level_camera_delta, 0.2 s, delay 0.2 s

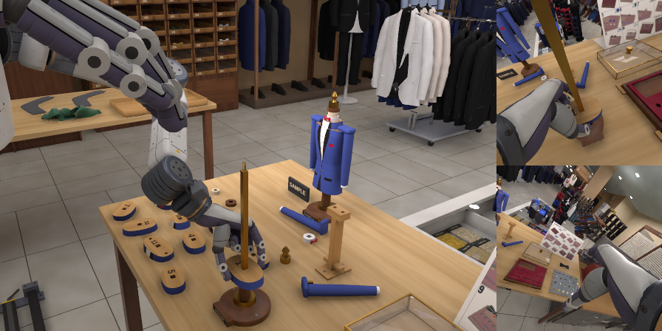R -105 92 237, 31 94 12, 88 -34 33, 96, tips 15 -12 123, 21 106 124, 4 106 125, -13 107 122, -28 104 102. L -9 513 682, 22 90 -37, -86 0 -51, 39, tips 15 -10 124, 15 -83 126, 7 -45 62, -10 -42 56, -22 -42 51. Camera 1458, 0 40 92, 100 0 0

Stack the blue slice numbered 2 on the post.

R500500500t500500500 L498495504500500500505t500504500i500497500m500501510r500500506l500502505
